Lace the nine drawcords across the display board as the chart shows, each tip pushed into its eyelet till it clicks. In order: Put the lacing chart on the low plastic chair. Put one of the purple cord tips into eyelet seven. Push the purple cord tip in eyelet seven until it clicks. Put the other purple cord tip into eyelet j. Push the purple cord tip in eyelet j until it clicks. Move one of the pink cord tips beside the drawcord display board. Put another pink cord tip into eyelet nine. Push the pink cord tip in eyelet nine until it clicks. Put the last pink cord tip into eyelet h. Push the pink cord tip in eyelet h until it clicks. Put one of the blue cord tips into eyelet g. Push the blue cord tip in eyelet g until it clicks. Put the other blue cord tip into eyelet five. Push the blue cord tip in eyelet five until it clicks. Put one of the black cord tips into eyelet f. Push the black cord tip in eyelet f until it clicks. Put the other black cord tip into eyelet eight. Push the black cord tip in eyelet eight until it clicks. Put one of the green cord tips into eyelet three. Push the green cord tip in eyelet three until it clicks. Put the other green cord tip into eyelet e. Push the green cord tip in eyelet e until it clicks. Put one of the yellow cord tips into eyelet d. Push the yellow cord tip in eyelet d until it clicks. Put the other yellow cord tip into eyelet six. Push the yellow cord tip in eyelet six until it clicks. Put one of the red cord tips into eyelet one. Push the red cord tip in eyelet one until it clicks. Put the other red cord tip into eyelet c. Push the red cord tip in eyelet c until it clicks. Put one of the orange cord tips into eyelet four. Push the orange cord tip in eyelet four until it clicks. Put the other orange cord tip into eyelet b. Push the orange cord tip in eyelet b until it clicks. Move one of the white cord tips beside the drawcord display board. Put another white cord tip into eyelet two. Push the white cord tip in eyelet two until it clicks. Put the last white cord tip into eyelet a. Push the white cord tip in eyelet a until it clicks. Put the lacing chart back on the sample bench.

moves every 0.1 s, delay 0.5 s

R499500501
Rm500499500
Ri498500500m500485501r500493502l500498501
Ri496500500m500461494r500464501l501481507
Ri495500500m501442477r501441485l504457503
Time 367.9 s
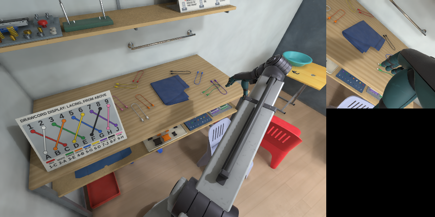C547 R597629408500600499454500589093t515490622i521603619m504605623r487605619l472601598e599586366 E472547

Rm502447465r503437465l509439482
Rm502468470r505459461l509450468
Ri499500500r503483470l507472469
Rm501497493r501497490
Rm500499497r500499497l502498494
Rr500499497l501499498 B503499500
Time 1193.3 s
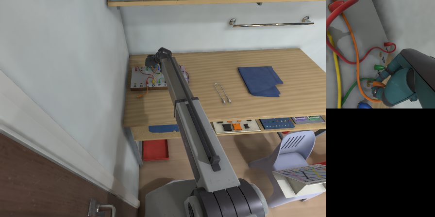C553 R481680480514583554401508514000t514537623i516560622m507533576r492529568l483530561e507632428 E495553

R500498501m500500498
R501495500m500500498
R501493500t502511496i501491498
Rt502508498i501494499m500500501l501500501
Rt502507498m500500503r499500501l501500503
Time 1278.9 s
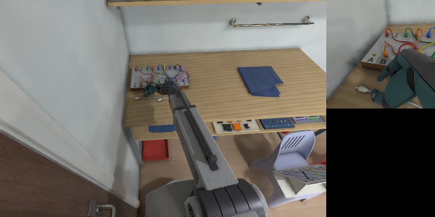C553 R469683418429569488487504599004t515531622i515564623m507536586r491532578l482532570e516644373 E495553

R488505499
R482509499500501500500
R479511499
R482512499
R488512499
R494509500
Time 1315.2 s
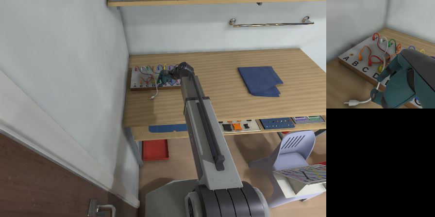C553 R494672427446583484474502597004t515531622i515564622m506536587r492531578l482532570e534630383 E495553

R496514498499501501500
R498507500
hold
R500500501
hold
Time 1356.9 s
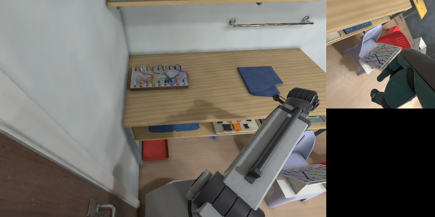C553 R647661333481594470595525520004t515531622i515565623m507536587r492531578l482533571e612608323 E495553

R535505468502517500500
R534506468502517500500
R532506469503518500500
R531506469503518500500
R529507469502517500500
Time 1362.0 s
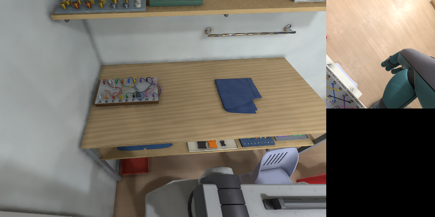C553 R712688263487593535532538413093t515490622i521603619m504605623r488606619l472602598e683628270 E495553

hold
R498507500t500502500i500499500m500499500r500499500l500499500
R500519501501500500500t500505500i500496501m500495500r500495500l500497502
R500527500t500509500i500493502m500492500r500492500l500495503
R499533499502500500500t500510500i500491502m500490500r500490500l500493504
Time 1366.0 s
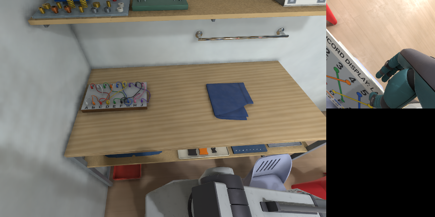C553 R714762261485588544530547417030t515525622i521570623m504570623r488570619l472573608e688692261 E495553

R499508504
R499503502
hold
Rt500502500i500497500m500498500r500497500l500497500
R500499501t500505500i500494500m500495500r500494500l500494500
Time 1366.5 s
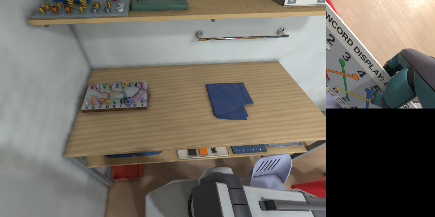C553 R713772266485588545530547417026t515527622i521568623m504568623r488569620l472571608e687701264 E495553

Rt500505500i500493499r500494500
Rt500505500i500493499m500495500r500493499l500494500
Rt500505500m500495500r500494499l500495500
Rt500505500m500495500r500494500l500496500
Rt500504500i500498500m500495500l500496500
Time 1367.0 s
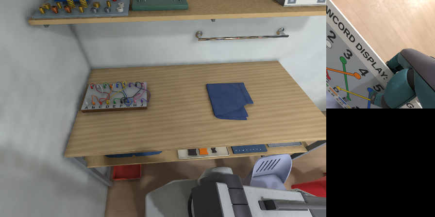C553 R713773266485588545530547417022t515529622i521566623m504566623r488566620l472568608e687702265 E495553

Rt500504500i500496499m500495500r500496500l500496500
Rt500505500i500496499m500495500r500495500l500495500
Rt500503500i500496499m500495500l501495499
Rt500500499i500497499m500496500l501496499
Ri500497499
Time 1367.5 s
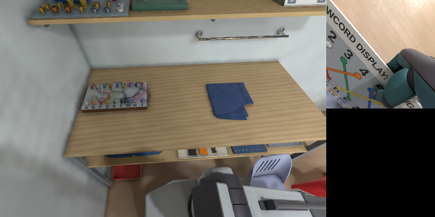C553 R713773266485588545530547417007t515536622i521559622m504558623r488557620l472561608e687702265 E495553

Rt500510497i500498500m500499499r500497500l500497500
Rt502523490i499492497m500495497
Rt504534482i499486494m501492495
Rt505533481i499483493m501490495
Ri499482492m501490494r501494497
Rt504530482
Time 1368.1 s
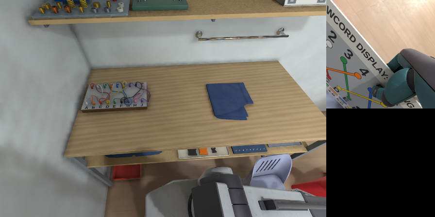C553 R713773266485588545530547417001t515537622i521554621m504552623r488552620l473554607e687702265 E495553

Rm500489494
hold
hold
hold
R499498502499500500500
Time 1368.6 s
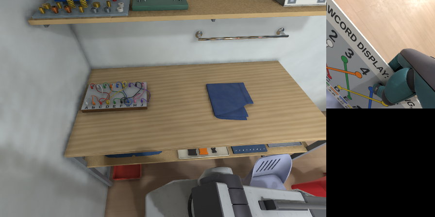C553 R713773266485588545530547417000t516542621i521555621m505552623r488550620l472552607e687702265 E495553

R499496505498500500500
R499494508497500499500
R498493511496500499500
R497491515495500499500
R497489516495501500500
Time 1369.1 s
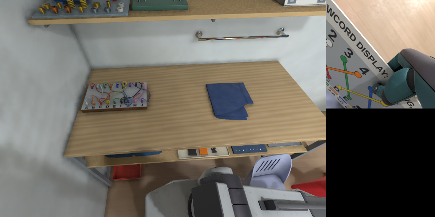C553 R713773266485588545530547417000t517541621i522554621m507552622r488549619l472552607e687702265 E495553

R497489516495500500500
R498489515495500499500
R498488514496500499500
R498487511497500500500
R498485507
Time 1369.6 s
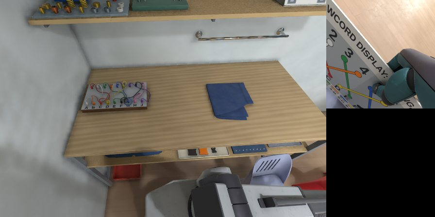C553 R712768273486592537531539413000t518542621i522555621m507552622r488549619l472552607e685699274 E495553

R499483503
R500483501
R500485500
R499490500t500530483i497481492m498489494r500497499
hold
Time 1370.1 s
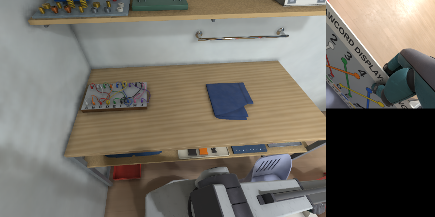C553 R711762278487594531531534411000t518542621i522555621m507552622r488548619l472552607e684693283 E495553

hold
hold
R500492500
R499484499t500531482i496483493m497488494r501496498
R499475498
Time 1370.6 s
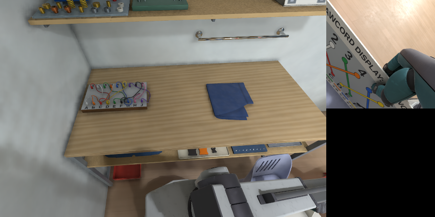C553 R711757278487594532531534411000t518541622i523554621m508552622r488548619l472552607e683688283 E495553

R499468498
R499459498500499500500m502494497r501496498
R499452498t499532481i495484493m502496497
R498449498500499500500
R498449498500498500500m501493496
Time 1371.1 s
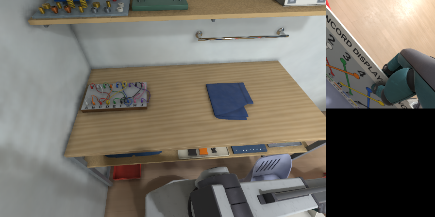C553 R711751278487594532531534411000t518540622i524553621m503550622r488548619l472552607e683683282 E495553

R499449498500497500500
R499449499500497500500
R499449499500497500500
R499449499500497500500t498531482i497482492m500492496
R499449500500496500500
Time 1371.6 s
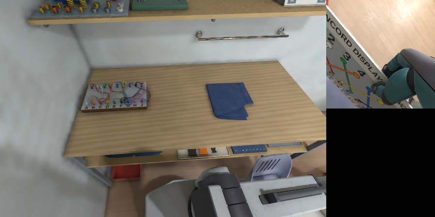C553 R711726276487594531533534412000t518541622i523553621m503551622r488548619l472552607e681661280 E495553

R499449500500495500500
R499450500500495500500
R499450500500495500500
R499449501500495500500
R499449502499494500500
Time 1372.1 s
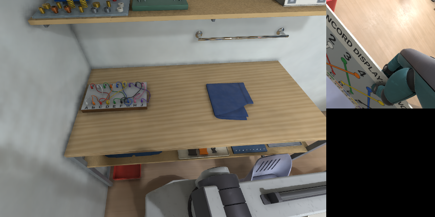C553 R711698275485594530539534414000t517541622i521554621m503551622r488547618l472552607e679637279 E495553

R498449503499493500500
R498450504500492500500
R497450506500491500500t498530482i499480491m502493496r500498499
R495450508500489500500
R494450511500487500500
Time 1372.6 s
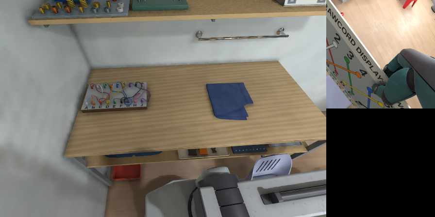C553 R710670275482594528547533418000t517541622i520554621m503550622r488546618l472552607e678614279 E495553

R493452513499486500500
R491455516499485500500
R489458519500483500500
R487464523500482500500
R485470525500482500500
